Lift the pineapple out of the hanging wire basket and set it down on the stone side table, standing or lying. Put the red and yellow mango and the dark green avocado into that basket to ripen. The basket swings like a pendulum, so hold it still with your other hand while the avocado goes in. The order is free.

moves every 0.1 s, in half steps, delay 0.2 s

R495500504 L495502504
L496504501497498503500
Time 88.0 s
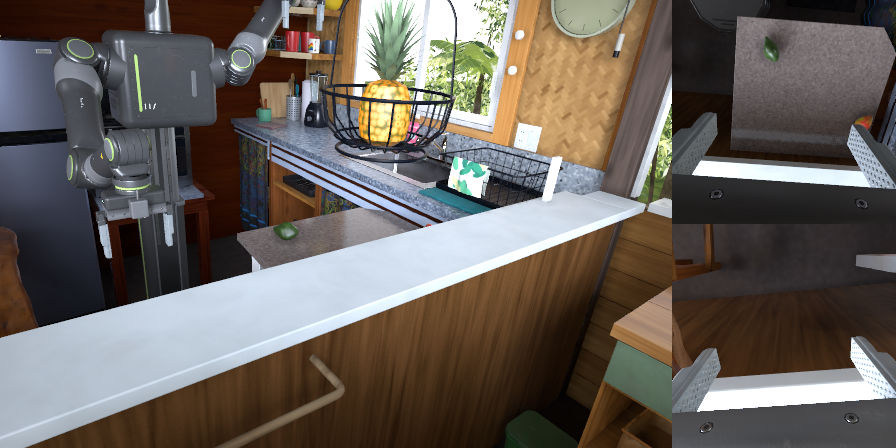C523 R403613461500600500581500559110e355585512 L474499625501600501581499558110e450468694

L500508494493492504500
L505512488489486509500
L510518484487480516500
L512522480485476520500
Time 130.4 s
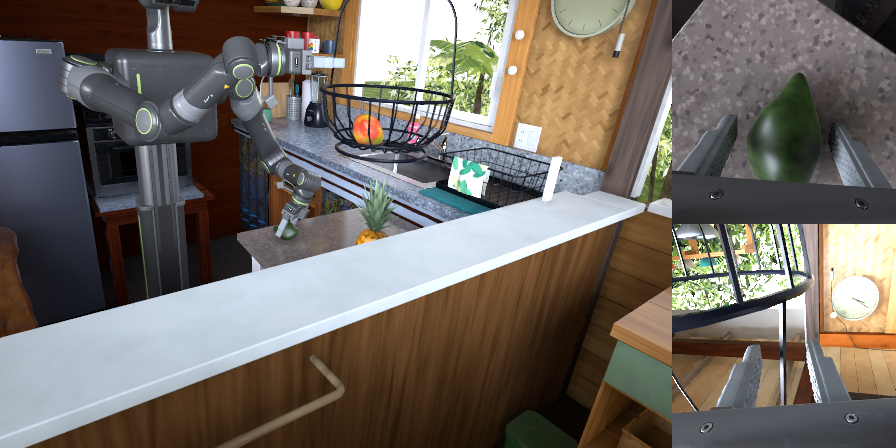C523 R503516513593500536464500593037e395556522 L463669617461592503536512592076e444619679

R491500505500498500494 L496500501500498500494
hold
R491500505500500500494 L498500501500500500494
hold
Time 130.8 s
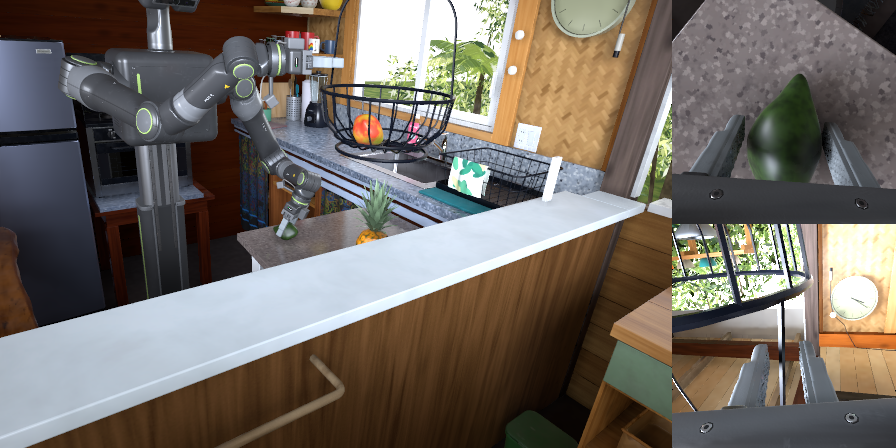C523 R503516513593500537463500593025e395556522 L463669617461592503535512593064e444619680

R494502505500500500494 L498500501499500498494
hold
R491500505500500500496 L498500501502500499494
hold
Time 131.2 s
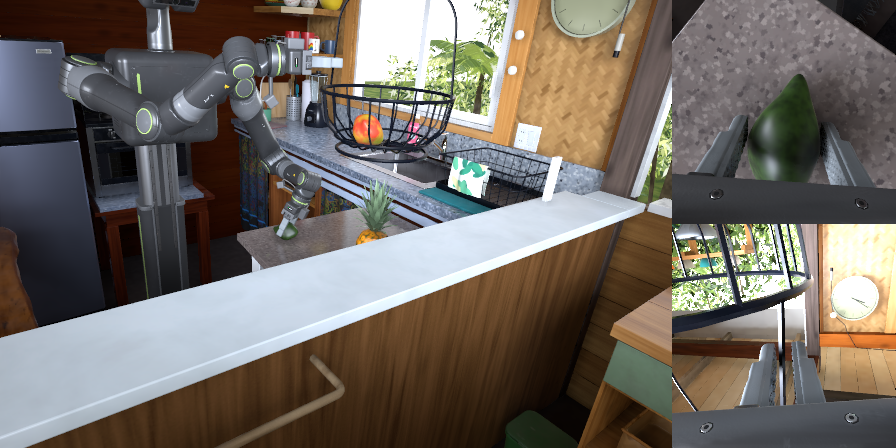C523 R503516513593500537463500593013e395556522 L463669617461592502536513593058e444619680

R491500505499500498497 L498500501500500500504
hold
L497498503
L498484501
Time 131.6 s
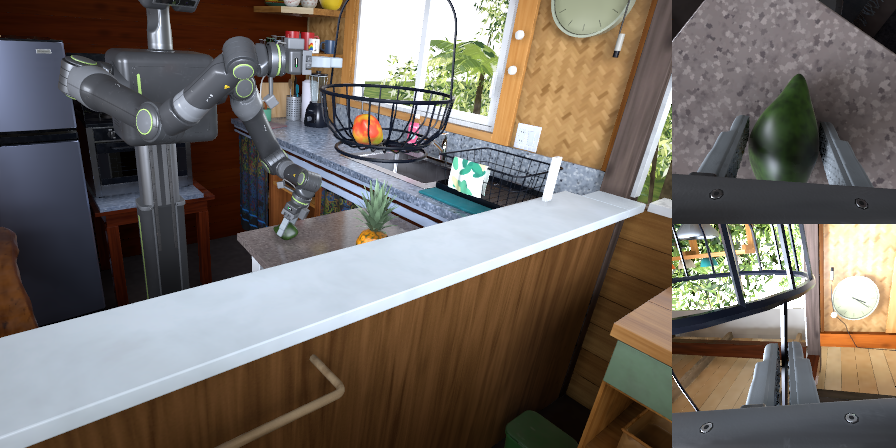C523 R503516513593499536464500593007e395556522 L463669617461592502536513593057e444619680

L500466500500500500504
L503448500
L506434500500500500504
L506422500
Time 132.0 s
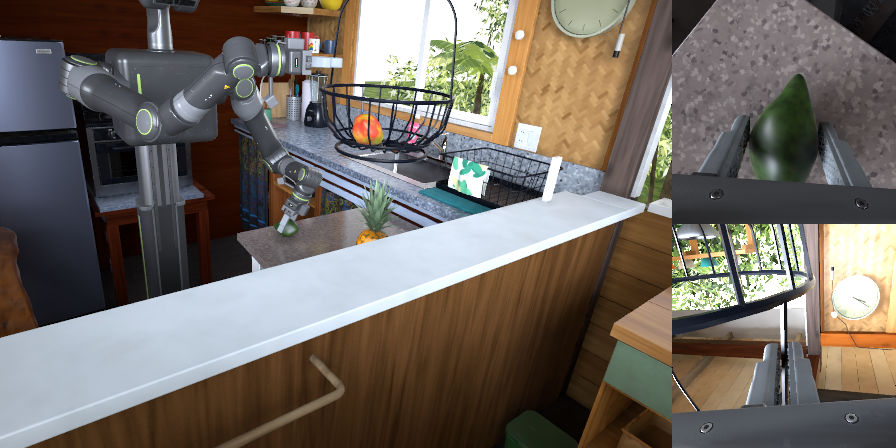C523 R503516513593499536464500593007e395556522 L463664617461592503536513593056e446617681

L506420500
L504438502
L501460502
L498480501
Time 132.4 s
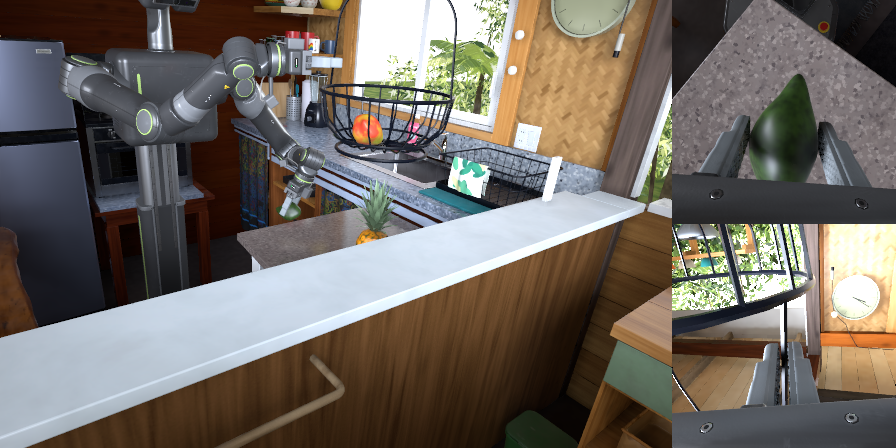C523 R503516513593499536464500593007e395556522 L465647617461592503536512593055e457610684

hold
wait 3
R490500506
R488498507
hold
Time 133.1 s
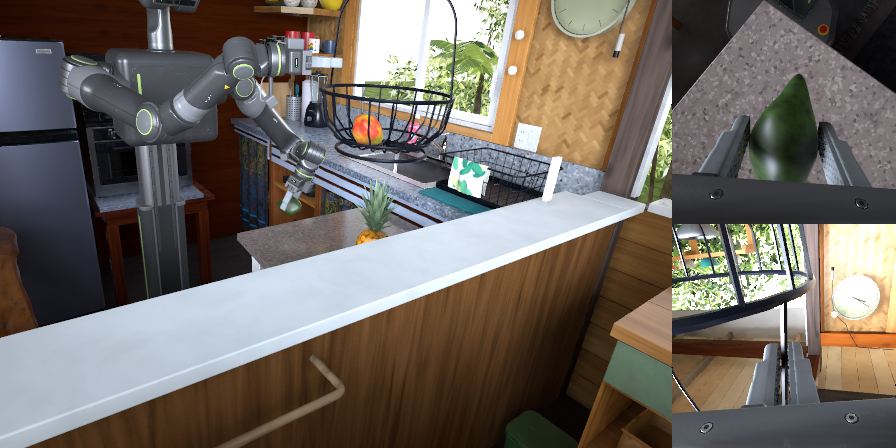C523 R503516513593499536464500593007e395557522 L465644617461592503536513593055e461606685

R488498507497498500500
hold
hold
L504494489496494495500
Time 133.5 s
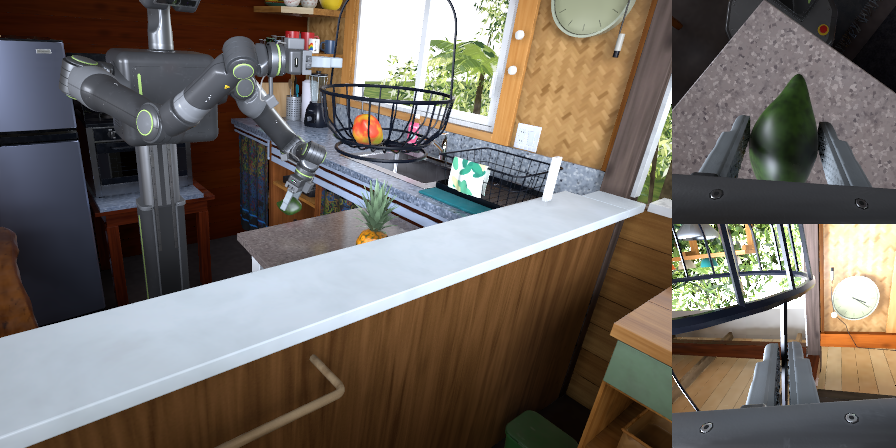C523 R503516513593500536464500593007e395557522 L465644617461592503536513593055e461606685

L512488471494488492500
L523478449492478491500
L532470432492470491500
L538466424491466492500
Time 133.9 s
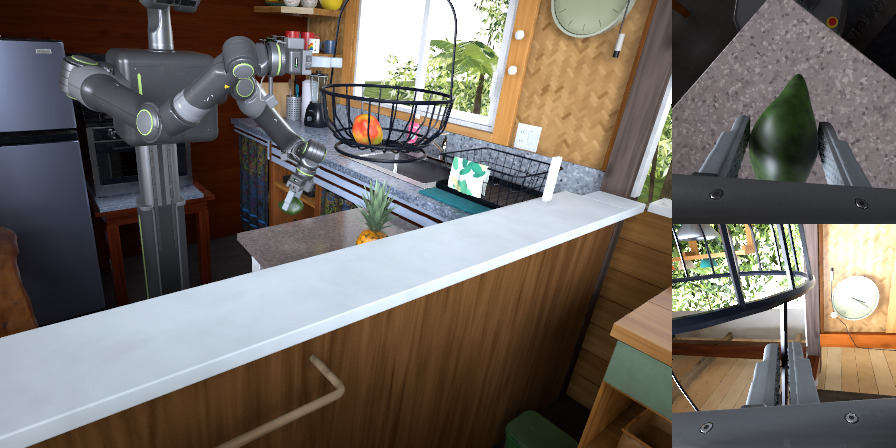C523 R503516513593500536464500593007e395557522 L468642612464593497530514594055e462606684

L537464422489466491500
L536460425489466491500
L536456428489464493500
L539454431488464495500
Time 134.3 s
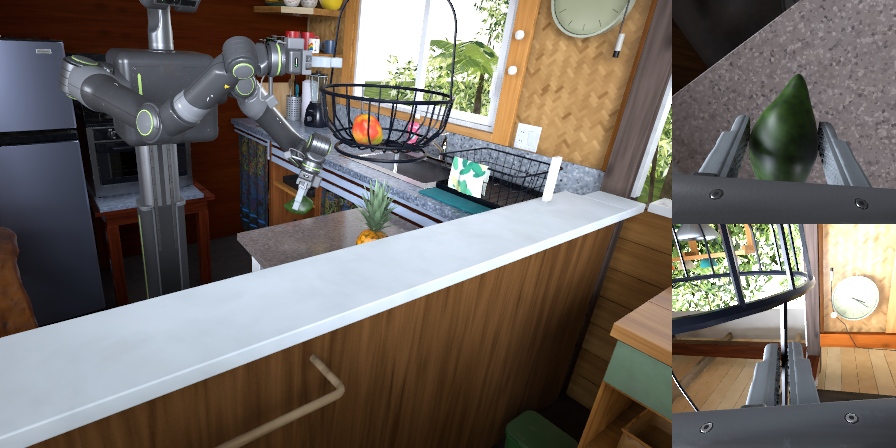C523 R503516513593500537463500593007e395557522 L477635595473595483506519598055e469607674

L538452434488466495500
L537448435488466495500
L537446438488466495500
L538442442488466495500
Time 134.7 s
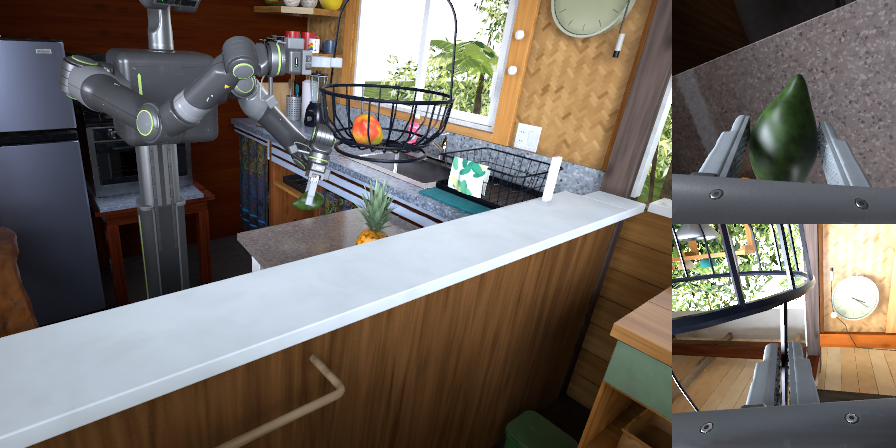C523 R503516513593500537463500593007e395557522 L486625579483593469481528594055e475606663

L536438446486466496500
L536436449485466497500
L535434455484466500500
L533430459484466500500
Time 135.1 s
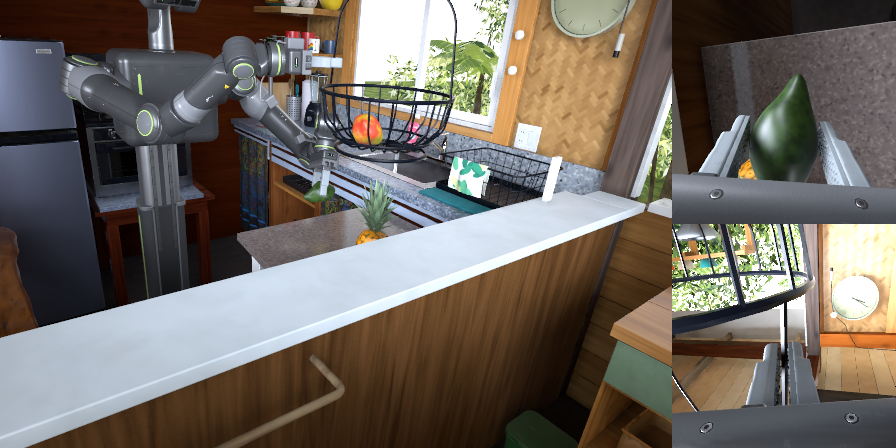C523 R503516513593500537463500593007e395557522 L495612566495590457459537583055e481603652

L533428462484466500500
L533426465484466500500
L532424470483468501500
L531422474481468503500
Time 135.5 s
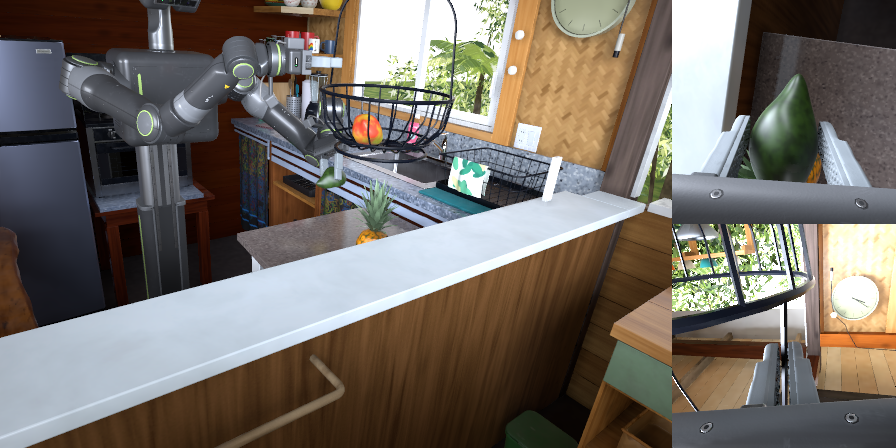C523 R503516513593500537463500593007e395557522 L503598557507585447439545565055e487597644

L529420478481468503500
L527418483481468503500
L527414485480468504500
L527412488478470505500
